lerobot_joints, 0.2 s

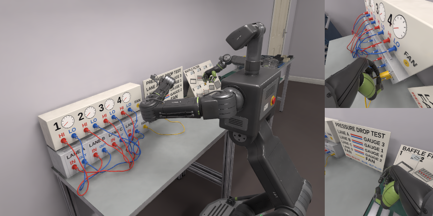R joints 69 82 -66 88 119 -58 -3, 481 -396 203, -9 50 -86, 98 18 0, 4, tips 18 33 106, 18 61 108, 6 43 74, -10 40 66, -22 39 59. L joints 81 29 -79 100 50 -110 162, 550 143 171, 46 -24 -86, -5 -97 24, 0, tips 18 -38 105, 20 -55 108, 6 -45 63, -10 -43 56, -22 -42 51. Torso joints 426. Base. Camera -333 972 738, 62 -66 -42, -74 -66 -6
{"right_j1.pos": 69.2, "right_j2.pos": 81.8, "right_j3.pos": -66.1, "right_j4.pos": 87.7, "right_j5.pos": 119.5, "right_j6.pos": -58.2, "right_j7.pos": -3.4, "right_grip.pos": 4, "right_thumb_x.pos": 17.8, "right_thumb_y.pos": 33.0, "right_thumb_z.pos": 106.4, "right_index_x.pos": 18.1, "right_index_y.pos": 60.8, "right_index_z.pos": 108.3, "right_middle_x.pos": 6.2, "right_middle_y.pos": 43.3, "right_middle_z.pos": 74.0, "right_ring_x.pos": -10.0, "right_ring_y.pos": 40.1, "right_ring_z.pos": 65.9, "right_little_x.pos": -21.5, "right_little_y.pos": 39.1, "right_little_z.pos": 59.4, "left_j1.pos": 80.7, "left_j2.pos": 28.8, "left_j3.pos": -79.3, "left_j4.pos": 100.4, "left_j5.pos": 50.4, "left_j6.pos": -110.0, "left_j7.pos": 161.9, "left_grip.pos": 0, "left_thumb_x.pos": 17.5, "left_thumb_y.pos": -38.5, "left_thumb_z.pos": 105.5, "left_index_x.pos": 19.8, "left_index_y.pos": -55.4, "left_index_z.pos": 107.6, "left_middle_x.pos": 6.4, "left_middle_y.pos": -45.5, "left_middle_z.pos": 62.7, "left_ring_x.pos": -10.0, "left_ring_y.pos": -43.3, "left_ring_z.pos": 56.1, "left_little_x.pos": -22.0, "left_little_y.pos": -42.0, "left_little_z.pos": 51.0, "t1.pos": 426.2, "forward.pos": 0.0, "left.pos": 0.0, "turn_left.pos": 0.0}

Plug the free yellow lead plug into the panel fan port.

{"right_j1.pos": 69.2, "right_j2.pos": 81.8, "right_j3.pos": -66.1, "right_j4.pos": 87.7, "right_j5.pos": 119.5, "right_j6.pos": -58.2, "right_j7.pos": -3.4, "right_grip.pos": 4, "right_thumb_x.pos": 17.8, "right_thumb_y.pos": 32.8, "right_thumb_z.pos": 106.5, "right_index_x.pos": 18.1, "right_index_y.pos": 60.8, "right_index_z.pos": 108.3, "right_middle_x.pos": 6.6, "right_middle_y.pos": 43.5, "right_middle_z.pos": 74.4, "right_ring_x.pos": -10.1, "right_ring_y.pos": 40.1, "right_ring_z.pos": 66.0, "right_little_x.pos": -20.8, "right_little_y.pos": 39.5, "right_little_z.pos": 58.5, "left_j1.pos": 80.3, "left_j2.pos": 26.5, "left_j3.pos": -79.0, "left_j4.pos": 91.5, "left_j5.pos": 49.0, "left_j6.pos": -106.9, "left_j7.pos": 159.6, "left_grip.pos": 0, "left_thumb_x.pos": 18.5, "left_thumb_y.pos": -45.5, "left_thumb_z.pos": 102.5, "left_index_x.pos": 19.8, "left_index_y.pos": -47.4, "left_index_z.pos": 103.6, "left_middle_x.pos": 6.4, "left_middle_y.pos": -45.5, "left_middle_z.pos": 62.7, "left_ring_x.pos": -10.3, "left_ring_y.pos": -42.8, "left_ring_z.pos": 55.5, "left_little_x.pos": -21.6, "left_little_y.pos": -42.0, "left_little_z.pos": 51.1, "t1.pos": 426.0, "forward.pos": 0.1, "left.pos": 0.0, "turn_left.pos": 0.0}
